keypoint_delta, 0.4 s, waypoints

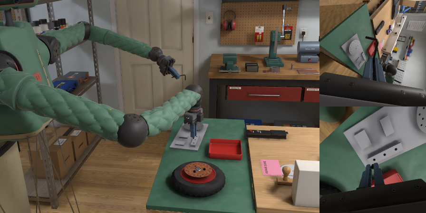R 136 736 1488, 0 100 0, 52 0 85, 8. L 79 557 1872, 58 48 -66, 25 -87 -42, 4. Base. Camera 809, -1 37 93, 100 4 0

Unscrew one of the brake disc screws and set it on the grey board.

R500520506502500510501500492 L500500500500504502502496498 B500500500
